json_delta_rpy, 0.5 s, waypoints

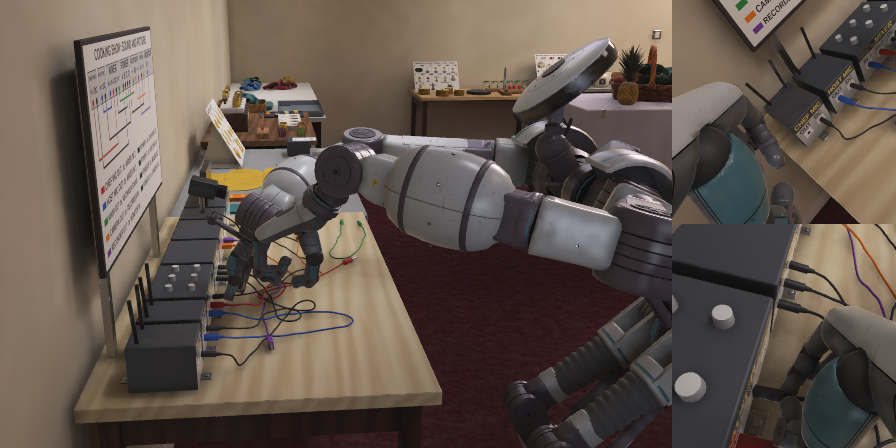R 913 -35 29, 34 22 -91, -11 -96 -27, 0, tips 22 49 131, 27 69 135, 8 56 78. L 780 378 232, 0 0 -100, -93 37 0, 8, tips 24 -38 133, 26 -79 136, 9 -54 93. Base. Camera 791 1507 702, -8 -95 -30, -100 9 0

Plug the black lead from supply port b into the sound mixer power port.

{"right": {"position": {"x": 6.2, "y": 1.5, "z": 0.0}, "rotation": {"roll": 0.1, "pitch": 0.5, "yaw": 0.8}, "thumb": {"thumb_x": 5.0, "thumb_y": 16.6, "thumb_z": -9.2}, "index": {"index_x": 4.2, "index_y": -18.8, "index_z": -11.4}, "middle": {"middle_x": 0.0, "middle_y": 0.1, "middle_z": 0.0}}, "left": {"position": {"x": 1.6, "y": 0.5, "z": -1.4}, "rotation": {"roll": 0.0, "pitch": 0.1, "yaw": 0.0}, "thumb": {"thumb_x": 0.1, "thumb_y": 0.3, "thumb_z": 0.0}, "index": {"index_x": -0.5, "index_y": 0.0, "index_z": -0.1}, "middle": {"middle_x": 0.0, "middle_y": 0.0, "middle_z": 0.1}}, "base": {"forward": 0.0, "left": 0.3, "turn_left": 0.0}}
